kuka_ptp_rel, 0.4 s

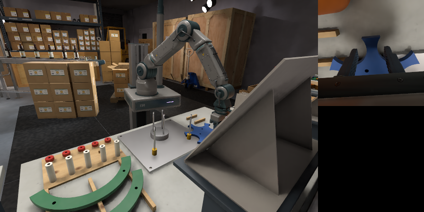R joints -25 48 -2 97 6 34 4, 560 222 49, 1 4 -100, 24 -97 -4, 48. Torso joints 563. Base. Camera 1098 -338 470, -86 36 -36, 38 93 2

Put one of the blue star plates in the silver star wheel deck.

PTP_REL {A1 0.25, A2 2.03, A3 0.23, A4 -0.23, A5 0.08, A6 -1.82, A7 -0.23}
